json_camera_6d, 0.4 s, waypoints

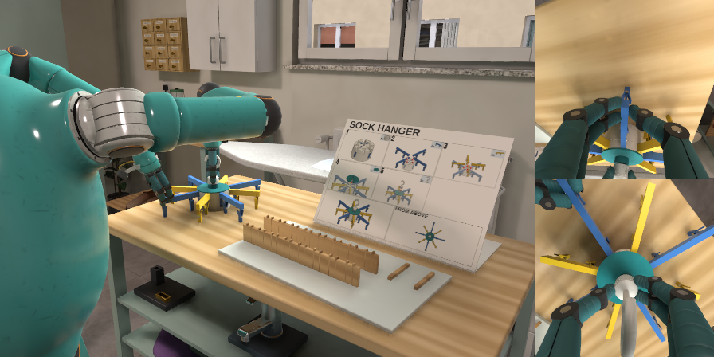R -160 -6 1288, -1 96 29, -12 -29 95, 23, tips 0 -20 145, 12 20 146, -12 20 146. L -287 54 1215, 32 86 40, -57 -16 81, 6, tips 0 12 145, 12 -11 146, -12 -11 146. Base. Camera 453, 0 -96 -28
{"right": {"position": [-0.160, -0.006, 1.288], "rotation": [-0.992, 0.029, -0.122, -0.125, -0.291, 0.949], "gripper": 0.023, "thumb": [0.000, -0.020, 0.145], "index": [0.012, 0.020, 0.146], "middle": [-0.012, 0.020, 0.146]}, "left": {"position": [-0.287, 0.054, 1.215], "rotation": [-0.761, 0.481, -0.434, -0.565, -0.165, 0.808], "gripper": 0.006, "thumb": [0.000, 0.012, 0.145], "index": [0.012, -0.011, 0.146], "middle": [-0.012, -0.011, 0.146]}, "base": [0.000, 0.000, 0.000]}

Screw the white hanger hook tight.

{"right": {"position": [-0.161, -0.005, 1.289], "rotation": [-0.920, -0.124, 0.373, 0.393, -0.265, 0.881], "gripper": 0.008, "thumb": [0.000, -0.001, 0.137], "index": [0.012, 0.006, 0.141], "middle": [-0.012, 0.007, 0.142]}, "left": {"position": [-0.287, 0.054, 1.216], "rotation": [-0.761, 0.482, -0.434, -0.565, -0.165, 0.808], "gripper": 0.000, "thumb": [0.000, 0.005, 0.142], "index": [0.012, -0.006, 0.144], "middle": [-0.012, -0.004, 0.143]}, "base": [0.000, 0.000, 0.000]}
